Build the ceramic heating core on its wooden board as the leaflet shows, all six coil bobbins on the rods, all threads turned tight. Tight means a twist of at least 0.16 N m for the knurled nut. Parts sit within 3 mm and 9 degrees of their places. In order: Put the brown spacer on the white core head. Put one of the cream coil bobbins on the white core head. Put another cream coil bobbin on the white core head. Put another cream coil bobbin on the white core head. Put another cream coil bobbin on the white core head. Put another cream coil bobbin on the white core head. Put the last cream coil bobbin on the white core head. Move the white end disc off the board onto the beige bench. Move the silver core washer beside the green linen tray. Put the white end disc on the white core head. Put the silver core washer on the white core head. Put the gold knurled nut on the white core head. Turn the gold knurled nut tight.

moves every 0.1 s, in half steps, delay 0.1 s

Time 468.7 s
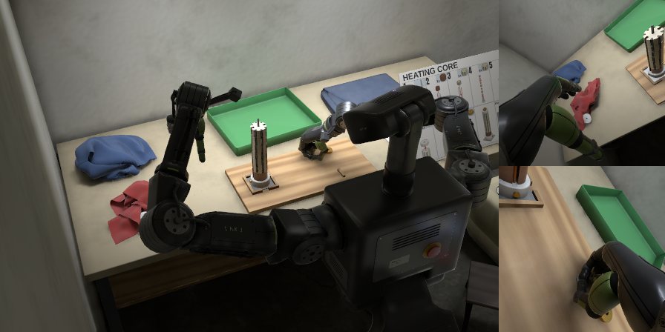C538 R538791627500600500417500555000t517539607i519551608m507544574r490540566l479539560e631732596 L456713544500600500537500407096t515512623i521394624m504394625r487393622l472396602e451695452

Rt500500499i500499499
R501490498t501498499i500500499
R501478498t500492500i499508500
R501468498t500488501i498516500
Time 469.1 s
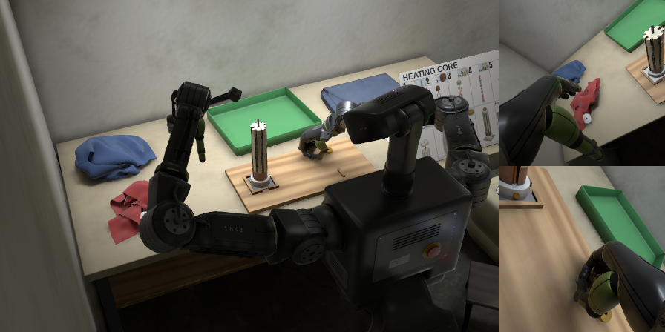C538 R537790627500600500417500555000t517538606i519552608m507544574r490540566l479539560e631732596 L456713544500600500537500407096t515512623i521394624m504394625r487393622l472396602e451695452

R504462498t500487500i498517500
R504462498t500491500
R503466500t500495499
R503474500
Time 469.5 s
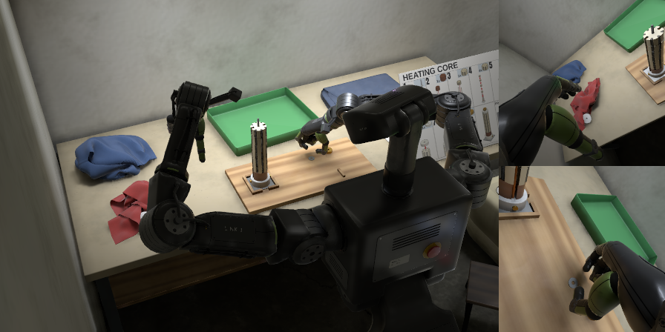C538 R538783627500600500417500555017t517525607i517569608m507544574r490540566l479539560e632729596 L456713543500600500537500407096t515512623i521394624m504394625r487393622l472396602e451695452

R501486498
hold
hold
R503498500
R503508500
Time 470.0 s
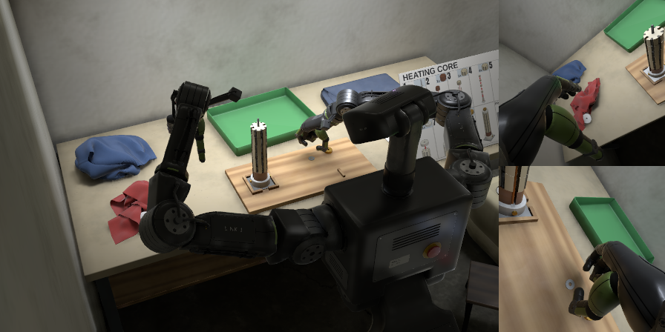C538 R537780627500600500417500555018t517524606i517570608m507544574r490540566l479539560e632727596 L456713544500600500537500407096t515512623i521394624m504394625r487393622l472396602e451695452

R503524500
R503536500
R501538498e497514500
R501534498e494510501
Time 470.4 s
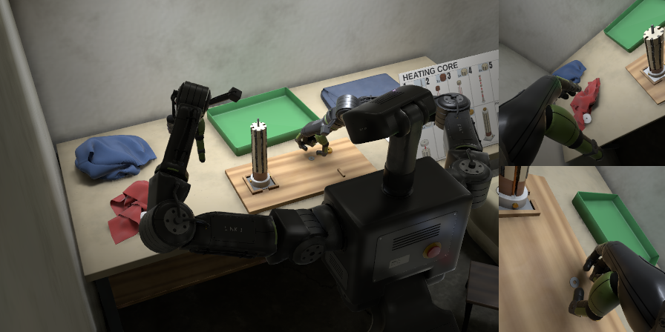C538 R537786627500600500417500555018t517524606i517570608m507544574r490540566l479539560e632730596 L456713544500600500537500407096t515512623i521394624m504394625r487393622l472396602e451695452

R503524500
R503514500
hold
hold
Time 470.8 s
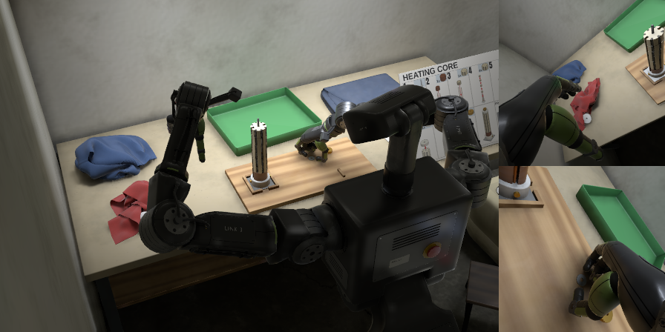C538 R537791627500600500417500555018t517524606i517570608m507544574r490540566l479539560e631732596 L456713544500600500537500407096t515512623i521394624m504394625r487393622l472396602e451695452

hold
Rt500505500i500495500
hold
Ri500495500
Ri500495500
Rt500501500i500495500
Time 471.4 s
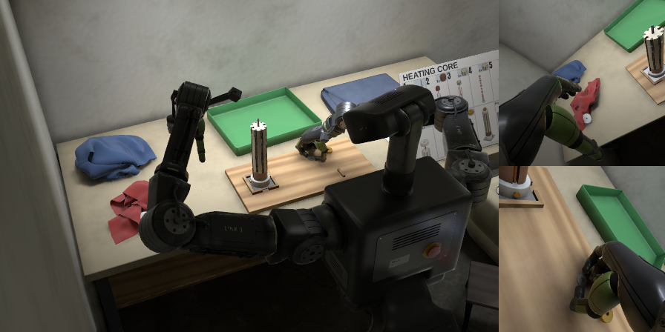C538 R537791627500600500417500555012t517528606i517565608m507544574r490540566l479539560e631732596 L456713544500600500537500407096t515512623i521394624m504394625r487393622l472396602e451695452

Rt500497500i501495500
Ri501495500
Ri501495500
Ri500495500
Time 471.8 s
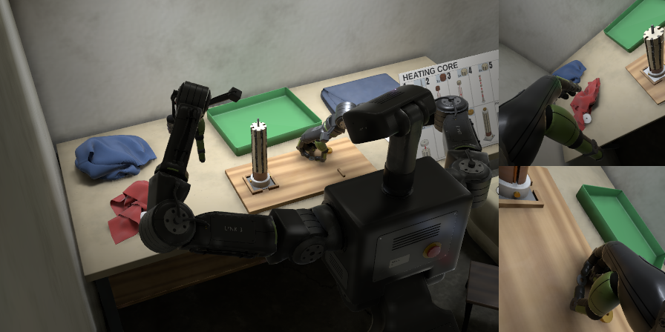C538 R537791627500600500417500555010t517526606i519559608m507544574r490540566l479539560e631732596 L456713544500600500537500407096t515512623i521394624m504394625r487393622l472396602e451695452

Ri500495500
Ri501495500
Rt500502500i500499499
Rt500505499i500497498m500500498r500500498l500500498
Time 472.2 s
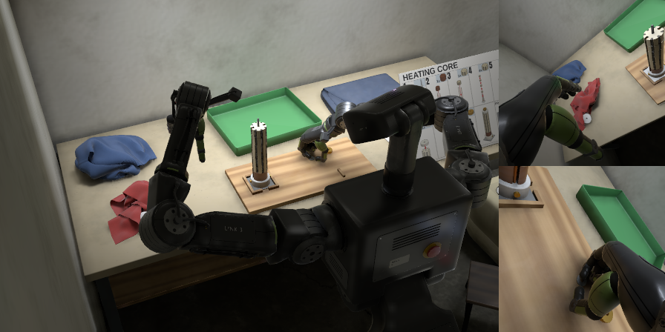C538 R537791627500600500417500555008t517526606i519554608m507544574r490540566l479539560e631732596 L456713544500600500537500407096t515512623i521394624m504394625r487393622l472396602e451695452

Rt500505499i500498498m500500497r500500497
Ri501497499m500500497l500500497
Rt500504501i500499501m499500502r500500502l500500501
Rt500504501
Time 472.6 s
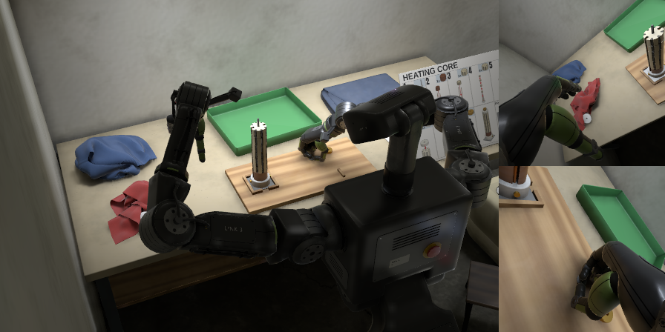C538 R537791627500600500417500555002t517531605i519551606m507544571r490540564l479540558e631732596 L456713544500600500537500407096t515512623i521394624m504394625r487393622l472396602e451695452

Rt500504501
Rt500505500m500500501
Rt500505500
Rt500505500
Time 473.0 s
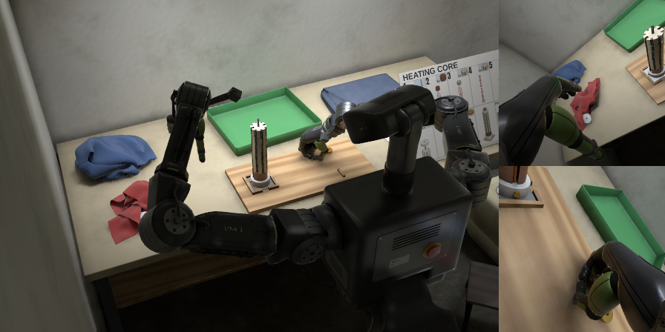C538 R537791627500600500417500555000t517536607i519551608m506544574r490540566l479540559e631732596 L456713544500600500537500407096t515512623i521394624m504394625r487393622l472396602e451695452

Rt500505500
Rt500505500
Rt500502499i500498499r500500499
Rt501503498i501496498m500500498r500500497l500500498
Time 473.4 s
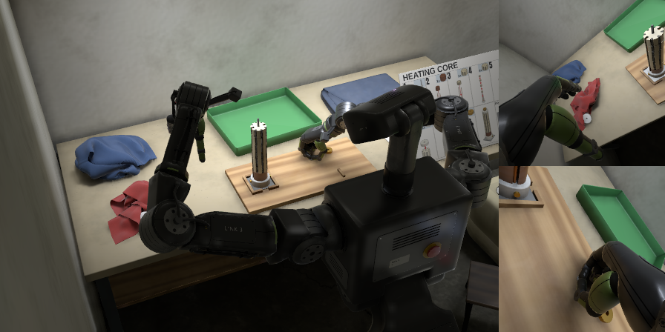C538 R537791627500600500417500555000t517540607i519552608m506544574r490540566l479540559e631732596 L456713544500600500537500407096t515512623i521394624m504394625r487393622l472396602e451695452

R503492500t501501498i501498498r500500498
R503480500t500494500i499506500m500500499l500500499
R503468500t500487500i498516500m500500501r500500501l500500501
R504460498t499487499i498517500m500500502r500500502
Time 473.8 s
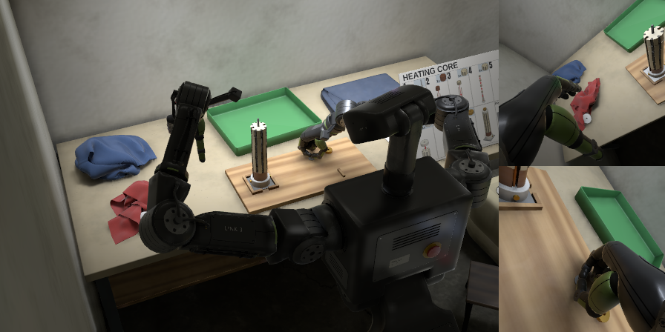C538 R537789627500600500417500555000t517538606i519554607m506544572r490540564l478540558e632731596 L456713544500600500537500407096t515512623i521394624m504394625r487393622l472396602e451695452

R501460498t500489501i498513500
R501466498t500494501l501500501
R501474498t500497500
hold
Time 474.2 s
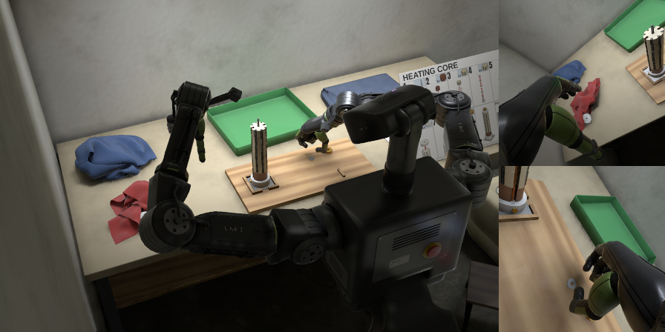C538 R537781627500600500417500555017t517525607i517570608m506544574r490540566l479539559e632728596 L456713543500600500537500407096t515512623i521394624m504394625r487393622l472396602e451695452

hold
hold
R504516498
R504532498
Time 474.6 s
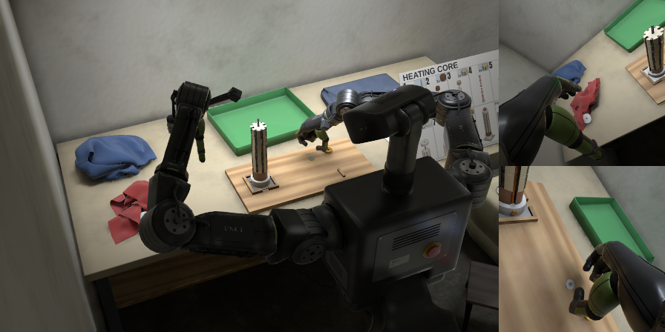C538 R537781627500600500417500555018t517524606i517570608m506544574r490540566l479540559e632727596 L456713544500600500537500407096t515512623i521394624m504394625r487393622l472396602e451695452

R504540498
R503536500e500512500
R503528500
R501518498
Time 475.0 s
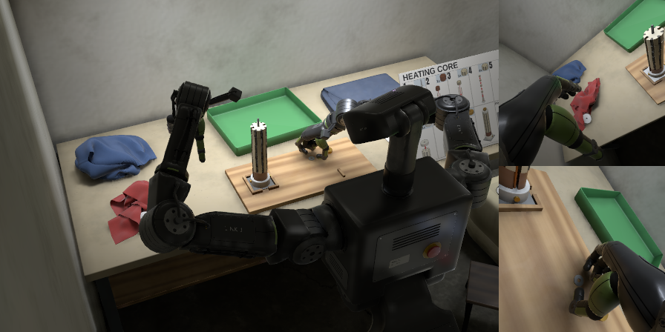C538 R538790627500600500417500555018t517524606i517570608m506544574r490540566l479540559e632731596 L456713544500600500537500407096t515512623i521394624m504394625r487393622l472396602e451695452

R501508498
hold
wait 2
Rt501505500i501495500
hold
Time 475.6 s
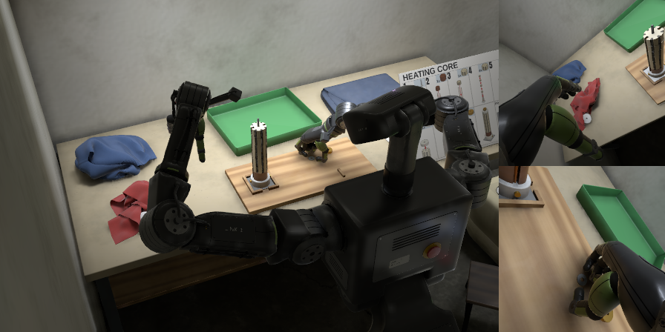C538 R538791627500600500417500555017t517525606i517569608m506544574r490540566l479540559e632732596 L456713544500600500537500407096t515512623i521394624m504394625r487393622l472396602e451695452

Ri501495500
Ri500495500
Ri500495500
Rt499497500i500495500
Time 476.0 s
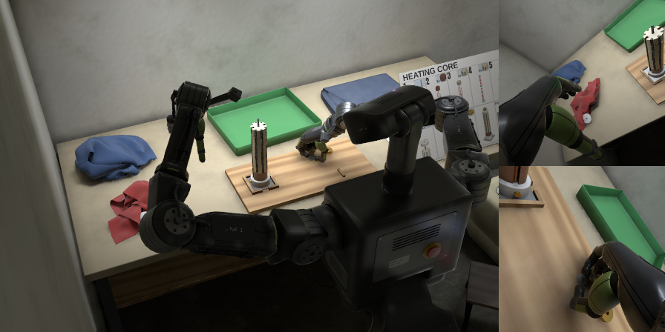C538 R538791627500600500417500555010t518529606i518563608m506544574r490540566l479540559e632732596 L456713544500600500537500407096t515512623i521394624m504394625r487393622l472396602e451695452

Rt499496500i500495500
Ri500495500
Ri501495500
Ri501495500
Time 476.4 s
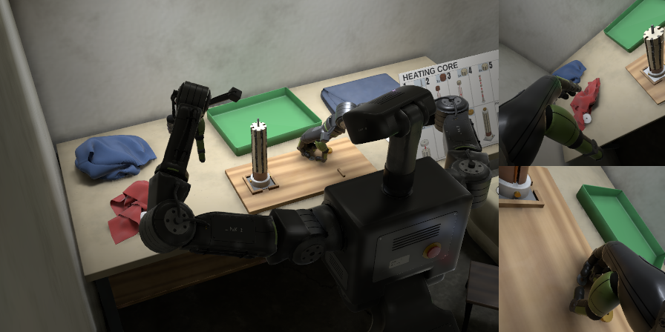C538 R538791627500600500417500555010t517526606i518557608m506544574r490540566l479540559e632732596 L456713544500600500537500407096t515512623i521394624m504394625r487393622l472396602e451695452

Ri501495500
Rt500501500i500499499
Rt500504499i500498498m500500499r500500498l500500499
Rt500505499i500497498m500500497r500500497l500500497
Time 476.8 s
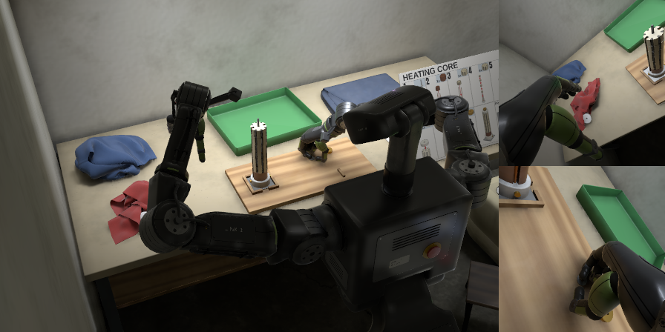C538 R538791627500600500417500555007t517527606i519553607m506544574r490540566l479540559e632732596 L456713544500600500537500407096t515512623i521394624m504394625r487393622l472396602e451695452

hold
Rt501504501i500498501m500500501r500500501l500499501
Rt501504501
Ri500500501l500500503
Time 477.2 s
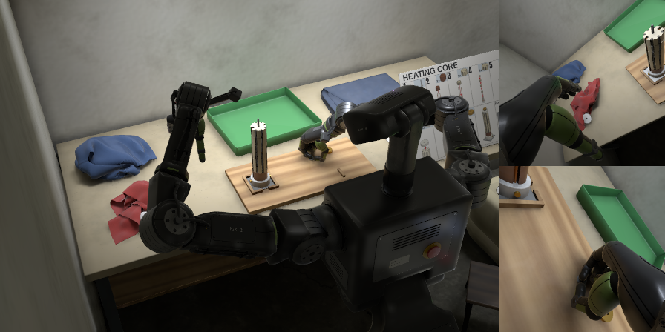C538 R538791627500600500417500555000t518532606i519551607m506543573r490540565l479539558e632732596 L456713544500600500537500407096t515512623i521394624m504394625r487393622l472396602e451695452

Rt500505500
Rt500505500
Rt500505500
Rt500505500
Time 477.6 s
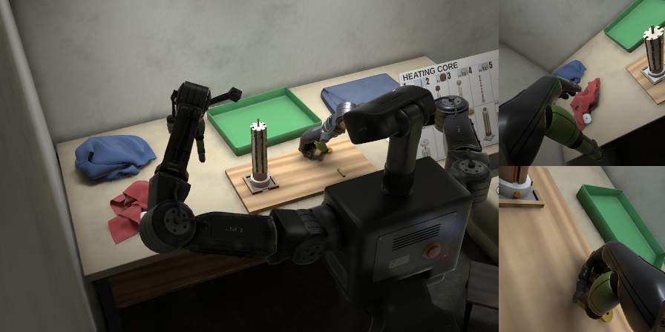C538 R538791627500600500417500555000t518538607i519551608m506544574r490540566l479539560e632732596 L456713544500600500537500407096t515512623i521394624m504394625r487393622l472396602e451695452

Rt500505500
Rt500505500
Rt500502498i500497498m500500499r500500499l500500499
R503492500t500499499i500499499
R503480500t500493500i499506500m499500500r499500500
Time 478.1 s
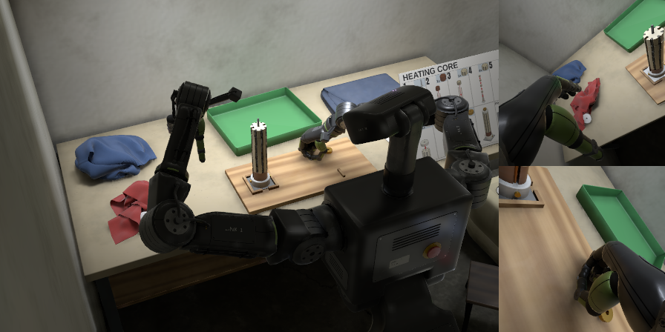C538 R538791627500600500417500555000t517541607i519552608m506544574r490540566l479539560e632732596 L456713544500600500537500407096t515512623i521394624m504394625r487393622l472396602e451695452

R503468500t499487500i498515500m500500501r500500501
R503460500t499486501i498517500r500500501l500500501
R502460497
R502464497t500494500i499506500
